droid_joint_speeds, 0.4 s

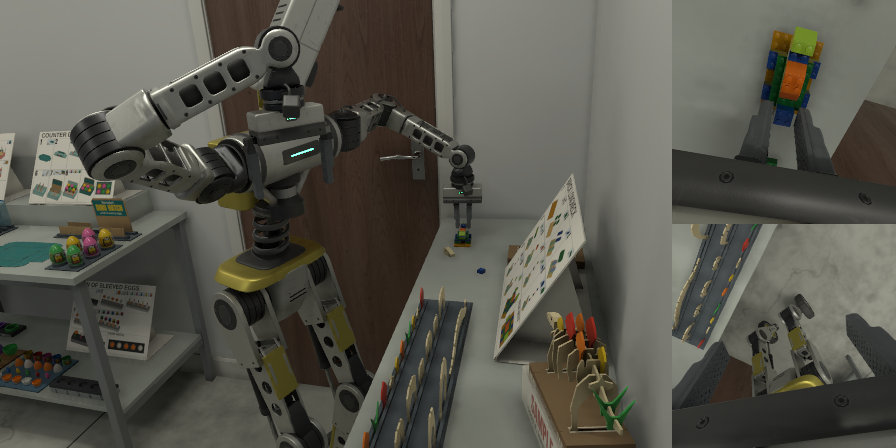R joints 136 58 -99 109 -57 111 -101, 340 -259 418, 0 0 -100, -41 -91 0, 110. L joints 84 110 -113 105 84 -62 110, 217 547 50, 0 0 -100, -91 -40 0, 22. Torso joints 440. Base. Camera 950 -854 651, -62 70 -34, 77 63 -10

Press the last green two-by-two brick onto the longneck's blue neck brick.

[0.00, 0.00, 0.00, 0.00, 0.00, 0.00, 0.00, 0.00, 0.07, 0.11, 0.11, -0.05, 0.06, -0.18, -0.21, 0.73, 0.001, 0.000, 0.000, 0.000]
